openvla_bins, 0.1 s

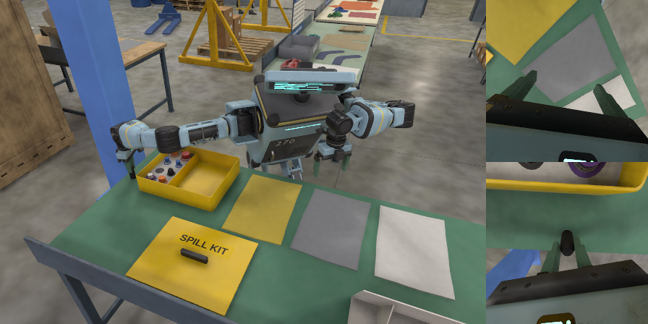R -544 30 1548, 1 80 60, -11 59 -80, 27. L 333 32 1216, 1 81 59, 96 -18 23, 110. Base. Camera 996, -1 -81 -59

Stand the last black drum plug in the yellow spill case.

127 124 125 128 128 128 50 128 128 128 128 128 128 255 128 128 128
